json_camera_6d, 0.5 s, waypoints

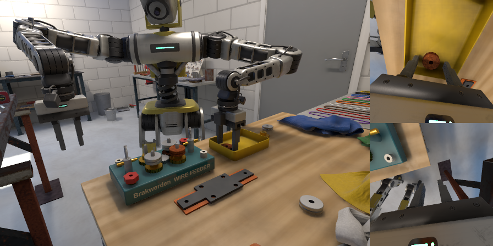R -303 53 555, 5 94 33, -84 22 -50, 33. L 142 69 697, 5 94 33, 54 25 -80, 62. Base. Camera 327, -5 -95 -32
{"right": {"position": [-0.303, 0.053, 0.555], "rotation": [0.546, 0.248, -0.800, -0.836, 0.216, -0.504], "gripper": 0.033}, "left": {"position": [0.142, 0.069, 0.697], "rotation": [0.839, -0.216, 0.499, 0.542, 0.253, -0.802], "gripper": 0.062}, "base": [0.000, 0.000, 0.000]}

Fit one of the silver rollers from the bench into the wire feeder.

{"right": {"position": [-0.303, 0.053, 0.555], "rotation": [0.546, 0.248, -0.800, -0.836, 0.216, -0.504], "gripper": 0.033}, "left": {"position": [0.170, 0.058, 0.625], "rotation": [0.721, -0.173, 0.671, 0.692, 0.209, -0.691], "gripper": 0.062}, "base": [0.000, 0.000, 0.000]}
